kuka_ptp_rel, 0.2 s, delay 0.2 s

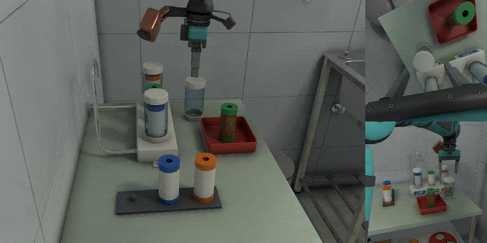R joints -13 15 84 1 79 -31, 798 177 167, 2 2 -100, -69 72 0, 80. Camera 157 878 536, 60 -62 -50, -71 -71 3

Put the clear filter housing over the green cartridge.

PTP_REL {A1 -0.01, A2 -0.04, A3 0.05, A4 -0.15, A5 -0.17, A6 -0.02}
